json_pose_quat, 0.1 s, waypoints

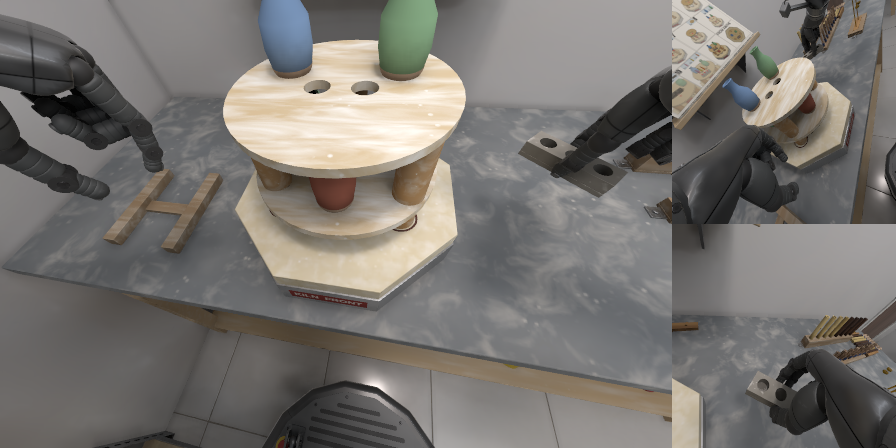R 516 -206 153, 16 17 -97, 73 -68 0, 27, tips 15 24 125, 24 67 125, 7 66 126, -10 43 56, -22 41 51. L 369 244 222, 0 0 -100, -77 64 0, 19, tips 15 -23 124, 15 -71 126, 7 -44 74, -10 -40 66, -22 -39 59. Base. Camera 249 17 361, 54 15 -83, 18 -98 -7
{"right": {"position": [0.516, -0.206, 0.153], "rotation": [0.047, -0.911, -0.394, -0.109], "gripper": 0.027, "thumb": [0.015, 0.024, 0.125], "index": [0.024, 0.067, 0.125], "middle": [0.007, 0.066, 0.126], "ring": [-0.010, 0.043, 0.056], "little": [-0.022, 0.041, 0.051]}, "left": {"position": [0.369, 0.244, 0.222], "rotation": [0.002, 0.423, -0.906, 0.001], "gripper": 0.019, "thumb": [0.015, -0.023, 0.124], "index": [0.015, -0.071, 0.126], "middle": [0.007, -0.044, 0.074], "ring": [-0.010, -0.040, 0.066], "little": [-0.022, -0.039, 0.059]}, "base": [0.000, 0.000, 0.000]}

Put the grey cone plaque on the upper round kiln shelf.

{"right": {"position": [0.467, -0.169, 0.201], "rotation": [0.060, -0.858, -0.500, -0.098], "gripper": 0.013, "thumb": [0.016, 0.041, 0.121], "index": [0.023, 0.060, 0.124], "middle": [0.006, 0.058, 0.123], "little": [-0.021, 0.040, 0.053]}, "left": {"position": [0.370, 0.245, 0.222], "rotation": [0.001, 0.421, -0.907, 0.001], "ring": [-0.010, -0.041, 0.066], "little": [-0.021, -0.039, 0.059]}, "base": [0.000, 0.001, 0.000]}
